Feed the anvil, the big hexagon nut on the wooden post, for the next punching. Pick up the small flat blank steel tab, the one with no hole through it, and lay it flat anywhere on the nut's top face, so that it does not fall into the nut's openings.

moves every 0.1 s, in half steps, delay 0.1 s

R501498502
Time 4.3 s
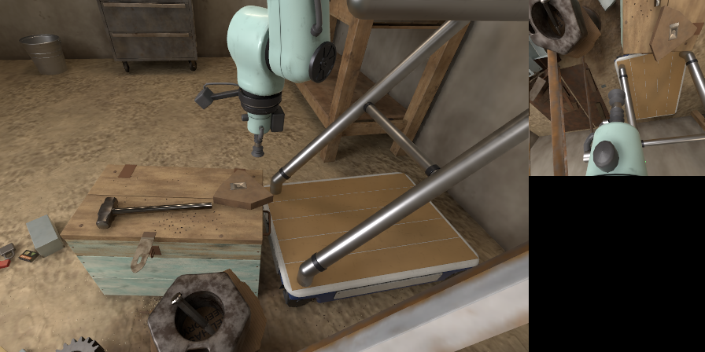C540 R501580357500600500479500598040e501439338

R499504511
R495514527
R490526544
R486536558
R482542570
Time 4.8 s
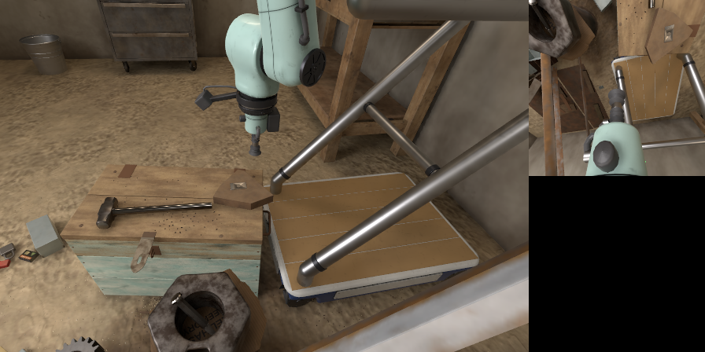C540 R499584364500600500479500598040e496443340

R480548577
R480554579
R480558579
R481558574
R480560572
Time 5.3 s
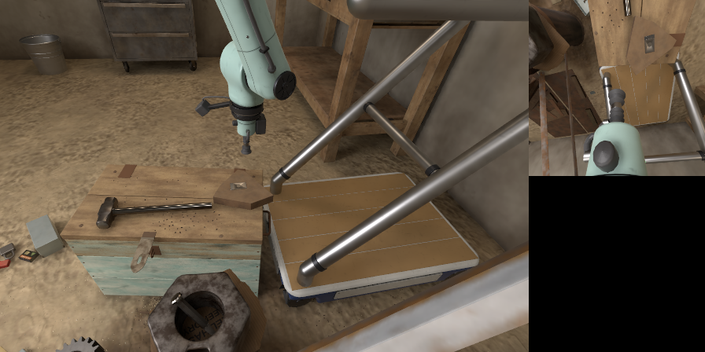C540 R494599385500600500479500598040e478462350

R482566570
R484570565e472580548
R487574560e481582544
R488576553e488580546
R489574542
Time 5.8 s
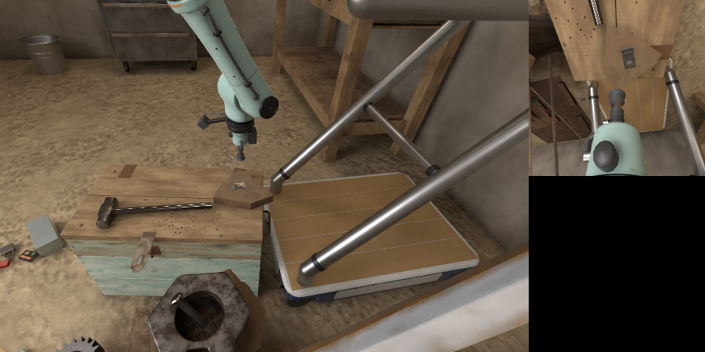C540 R489619403500600500479500598040e468484363

R493570528
R497556516
R499540509
R501522502
R500508500
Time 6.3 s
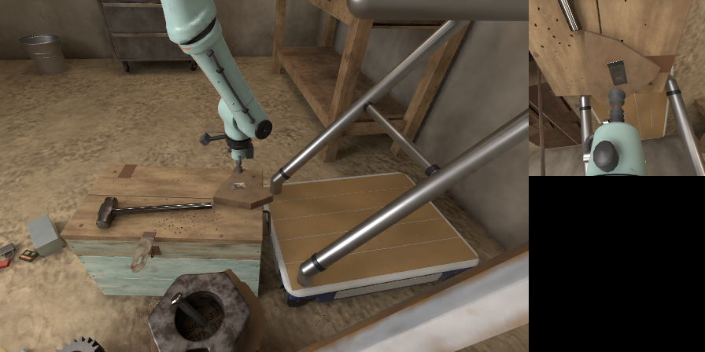C540 R487635408500600500479500598040e468500372

hold
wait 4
R502496499
hold
hold
R503502501
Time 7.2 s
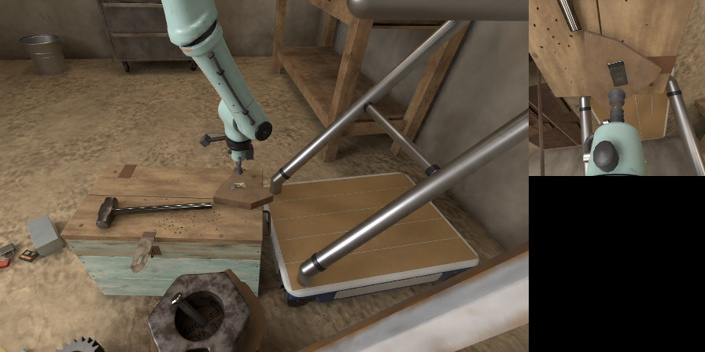C540 R487635408500600500479500598040e469501372

R501522504
R498542505
R498548505
R501546502
R503536501
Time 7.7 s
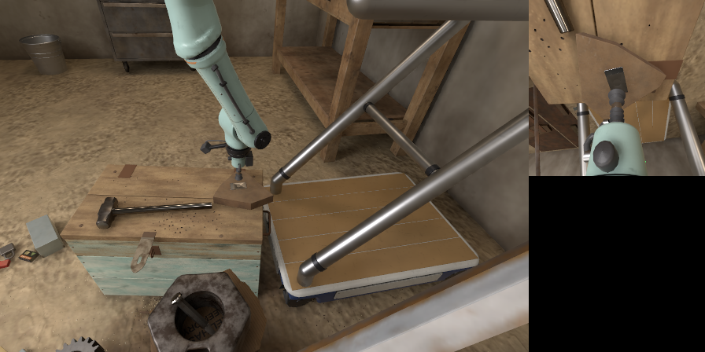C540 R487643409500600500479500598040e471508375

R500526500
R500516500e489512525
R503508501e468504543
R500504500e469500540
Re480500528
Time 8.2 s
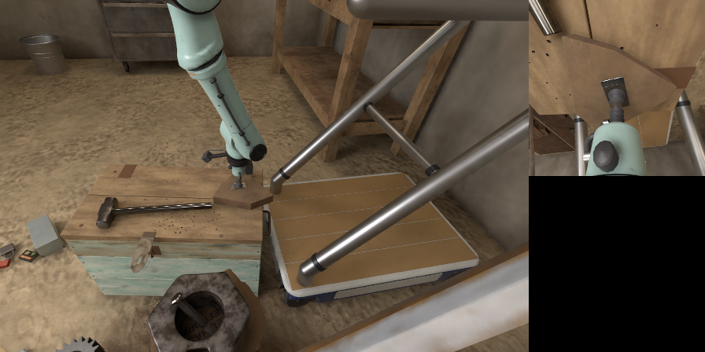C540 R487650409500600500479500598040e470513381

hold
hold
hold
R500500500500500500460
hold
hold
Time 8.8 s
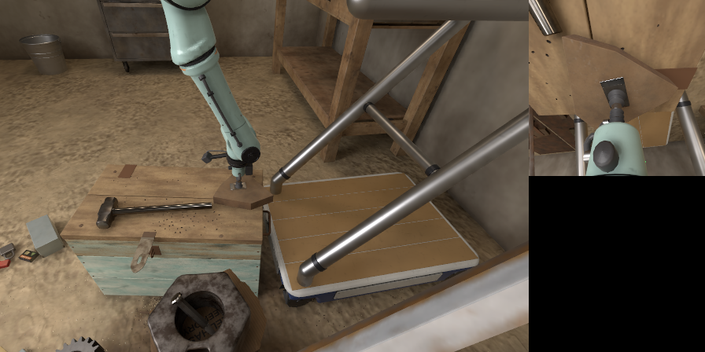C540 R487651409500600500479500598040e467513385

hold
hold
hold
hold
hold
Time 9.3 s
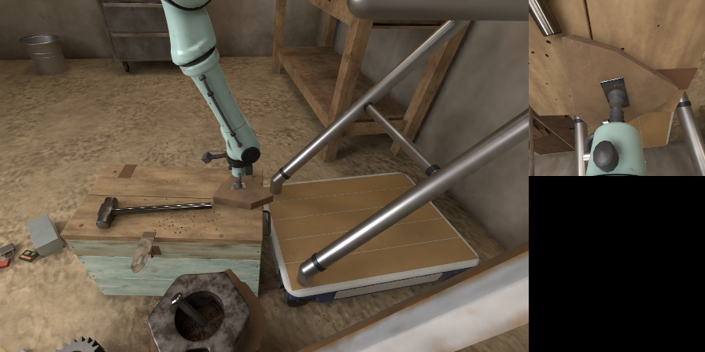C540 R487651409500600500479500598000e468513385

R503484501
R502468499
R501456496500492500500
R499446492500482500500
R500440481500474500500
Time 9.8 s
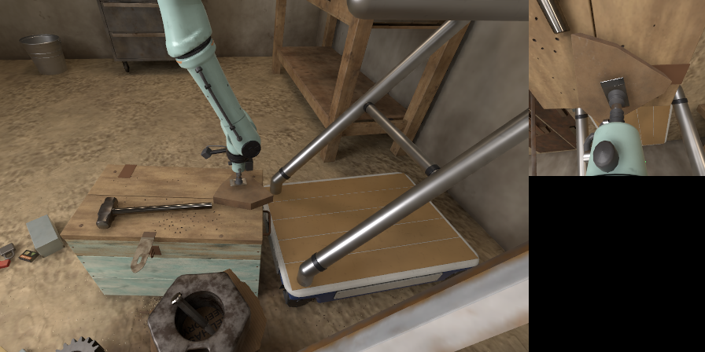C540 R487645408500600500477500597000e465508383

R502440470500468500500
R504446456500464500500
R503452448500462500500
R503460442500462500500
R502468438500464500500
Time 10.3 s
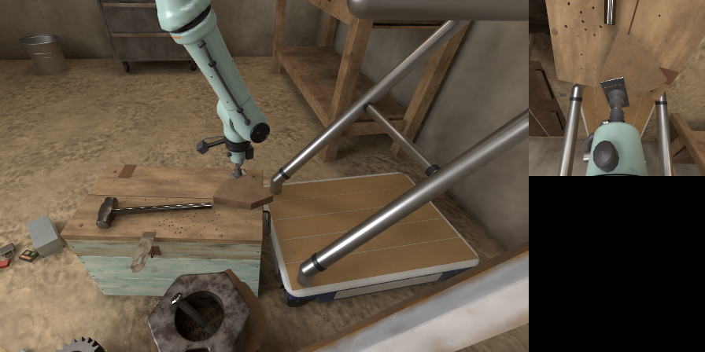C540 R487630399500600500448500585000e469494368

R503472435500464500500
R503476434500464500500
R503480434500464500500
R502484432500464500500
R504486431500464500500
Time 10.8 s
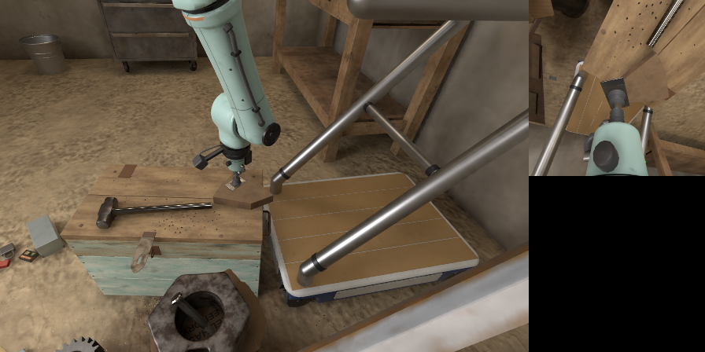C540 R488623381500600500422500562000e482485351

R504488431500462500500
R503490429501462502500
R504492431501464502500
R504494431500464500500
R503496429500464500500
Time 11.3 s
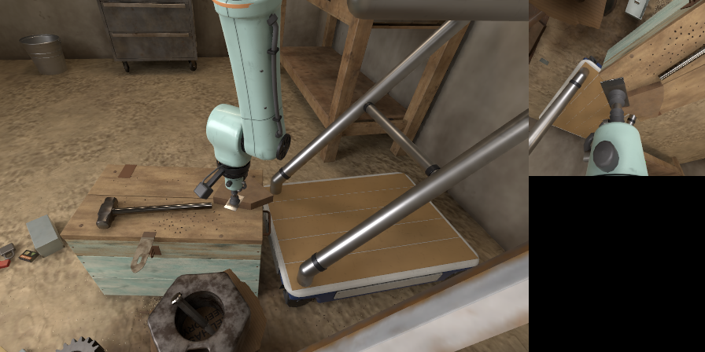C540 R489620361500600500405500531000e498479341

R501498430500464500500
R502498432500464500500
R504500431498464501500
R504504431498464501500
R504506431500462500500
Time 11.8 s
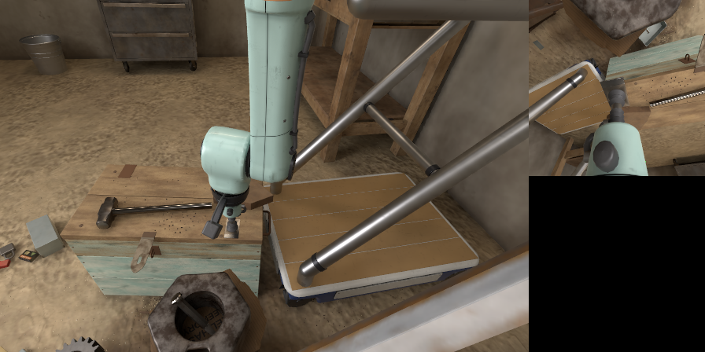C540 R489620342500600500400500496000e507478337

R502506432500462500500
R502510432500464500500
R503516434498464501500
R504520444498464501500
R503520454500466500500
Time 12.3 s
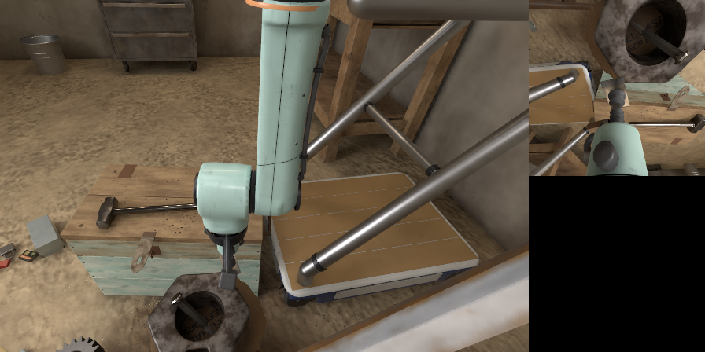C540 R490623323500600500408500461000e510482337

R501520472500472500500
R500518487498480501500
R501510496498488501500
hold
hold
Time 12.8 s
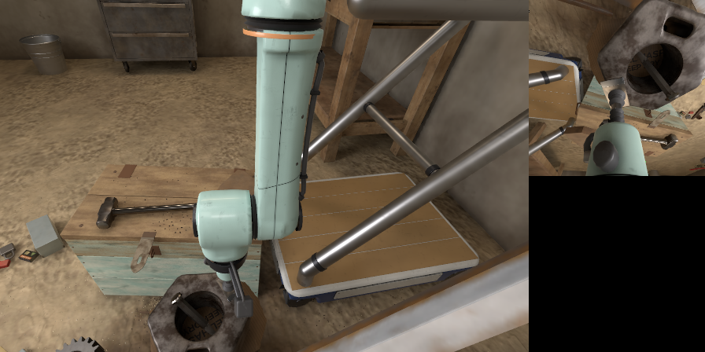C540 R490628315500600500420500441000e509489340

hold
R501520502
R503538503
R504538505
R503530501
